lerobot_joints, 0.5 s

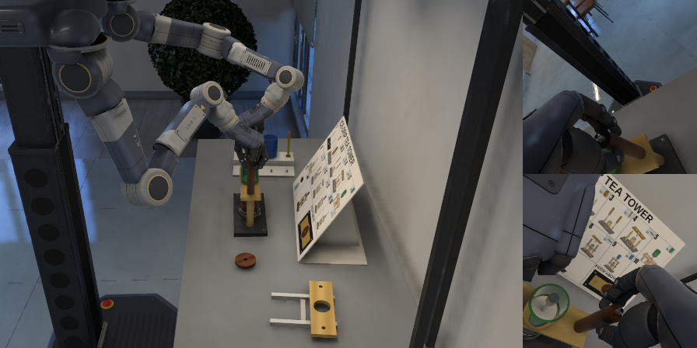R joints 5 24 -56 101 -11 -94 56, 446 -4 224, 0 0 -100, 99 -12 0, 13, tips 16 33 124, 24 62 125, 6 62 125, -10 43 56, -22 42 51. L joints 21 72 -92 57 102 -105 -135, 450 135 220, 0 0 -100, 99 11 0, 14, tips 15 -32 124, 24 -61 125, 6 -61 126, -10 -43 56, -22 -42 51. Torso joints 674. Base. Camera 384 -1288 939, 6 86 -50, 100 -6 2
{"right_j1.pos": 5.3, "right_j2.pos": 24.1, "right_j3.pos": -56.5, "right_j4.pos": 101.1, "right_j5.pos": -11.5, "right_j6.pos": -94.5, "right_j7.pos": 56.0, "right_grip.pos": 14, "right_thumb_x.pos": 15.6, "right_thumb_y.pos": 33.4, "right_thumb_z.pos": 123.9, "right_index_x.pos": 24.2, "right_index_y.pos": 61.5, "right_index_z.pos": 125.0, "right_middle_x.pos": 6.0, "right_middle_y.pos": 62.2, "right_middle_z.pos": 124.9, "right_ring_x.pos": -10.1, "right_ring_y.pos": 43.2, "right_ring_z.pos": 55.8, "right_little_x.pos": -21.9, "right_little_y.pos": 41.7, "right_little_z.pos": 50.9, "left_j1.pos": 20.7, "left_j2.pos": 72.2, "left_j3.pos": -92.1, "left_j4.pos": 57.0, "left_j5.pos": 102.0, "left_j6.pos": -105.2, "left_j7.pos": -134.7, "left_grip.pos": 15, "left_thumb_x.pos": 15.0, "left_thumb_y.pos": -31.6, "left_thumb_z.pos": 124.2, "left_index_x.pos": 24.3, "left_index_y.pos": -60.5, "left_index_z.pos": 125.5, "left_middle_x.pos": 6.4, "left_middle_y.pos": -61.3, "left_middle_z.pos": 125.7, "left_ring_x.pos": -10.1, "left_ring_y.pos": -42.7, "left_ring_z.pos": 56.0, "left_little_x.pos": -21.6, "left_little_y.pos": -41.7, "left_little_z.pos": 51.0, "t1.pos": 673.9, "forward.pos": 0.0, "left.pos": 0.0, "turn_left.pos": 0.0}

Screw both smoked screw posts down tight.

{"right_j1.pos": 18.5, "right_j2.pos": 21.5, "right_j3.pos": -58.8, "right_j4.pos": 105.0, "right_j5.pos": 4.3, "right_j6.pos": -81.8, "right_j7.pos": 23.6, "right_grip.pos": 22, "right_thumb_x.pos": 15.9, "right_thumb_y.pos": 28.6, "right_thumb_z.pos": 124.3, "right_index_x.pos": 24.1, "right_index_y.pos": 66.6, "right_index_z.pos": 125.2, "right_middle_x.pos": 6.0, "right_middle_y.pos": 66.5, "right_middle_z.pos": 125.1, "right_ring_x.pos": -10.3, "right_ring_y.pos": 42.9, "right_ring_z.pos": 55.2, "right_little_x.pos": -21.5, "right_little_y.pos": 41.6, "right_little_z.pos": 50.9, "left_j1.pos": 30.0, "left_j2.pos": 69.6, "left_j3.pos": -89.3, "left_j4.pos": 62.8, "left_j5.pos": 105.2, "left_j6.pos": -96.0, "left_j7.pos": -113.4, "left_grip.pos": 23, "left_thumb_x.pos": 15.2, "left_thumb_y.pos": -27.2, "left_thumb_z.pos": 124.4, "left_index_x.pos": 24.7, "left_index_y.pos": -65.5, "left_index_z.pos": 125.9, "left_middle_x.pos": 5.5, "left_middle_y.pos": -66.3, "left_middle_z.pos": 126.2, "left_ring_x.pos": -10.3, "left_ring_y.pos": -42.9, "left_ring_z.pos": 55.6, "left_little_x.pos": -21.2, "left_little_y.pos": -41.6, "left_little_z.pos": 51.3, "t1.pos": 673.2, "forward.pos": 0.0, "left.pos": 0.1, "turn_left.pos": 0.0}
